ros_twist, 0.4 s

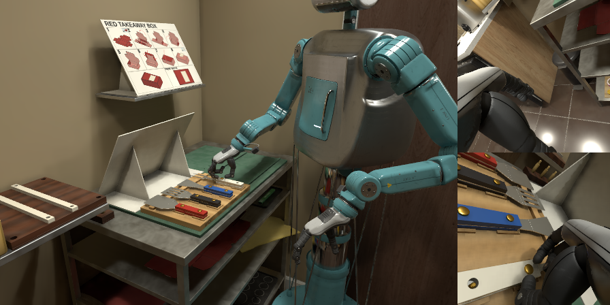R 408 -168 908, 8 0 -100, 99 -7 8, 11, tips 17 28 106, 17 65 108, 7 43 73. L 270 330 885, 0 0 -100, -100 0 0, 96, tips 15 12 123, 21 -106 124, 4 -106 125. Base. Camera 699 999 1432, -25 -91 -32, -96 26 0

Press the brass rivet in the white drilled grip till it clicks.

right_twist: {linear: {x: 0.000, y: -0.001, z: 0.025}, angular: {x: 0.00, y: 0.13, z: -0.02}}
right_gripper: {position: 0.010}
right_thumb: {thumb_x: 0.000, thumb_y: 0.006, thumb_z: 0.000}
right_index: {index_x: 0.000, index_y: -0.004, index_z: -0.001}
right_middle: {middle_x: 0.000, middle_y: 0.000, middle_z: 0.000}
left_twist: {linear: {x: 0.000, y: 0.000, z: 0.000}, angular: {x: 0.00, y: 0.00, z: 0.00}}
left_gripper: {position: 0.096}
left_thumb: {thumb_x: 0.000, thumb_y: 0.000, thumb_z: 0.000}
left_index: {index_x: 0.000, index_y: 0.000, index_z: 0.000}
left_middle: {middle_x: 0.000, middle_y: 0.000, middle_z: 0.000}
cmd_vel: {linear: {x: 0.000, y: 0.000}, angular: {z: 0.000}}
